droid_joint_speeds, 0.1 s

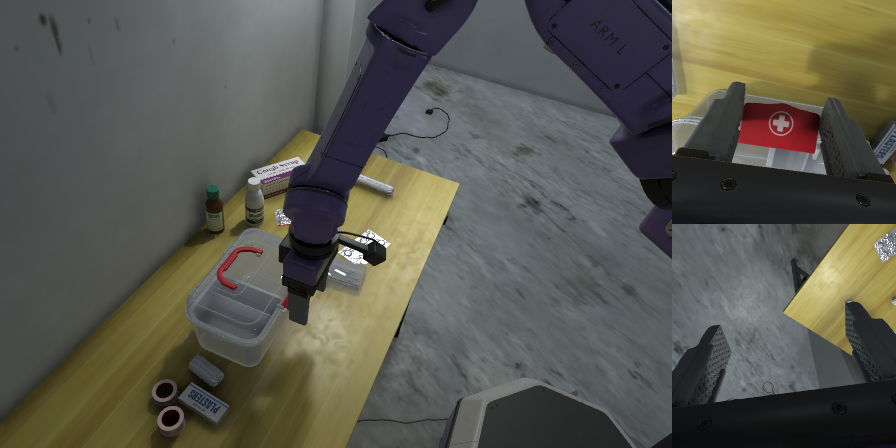R joints 140 0 64 85 116 93 -142, 417 75 440, 0 0 -100, 0 100 0, 94. L joints 139 39 -41 110 19 -20 -13, 283 553 109, -1 -1 -100, -74 67 0, 61. Torso joints 683. Camera -134 727 696, 66 -32 -68, -35 -93 11

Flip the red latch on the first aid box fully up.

[0.00, 0.00, 0.00, -0.01, 0.00, 0.00, 0.00, 0.00, -0.46, -0.04, 0.18, -0.67, 0.21, -1.32, 0.69, 0.46, 0.000]
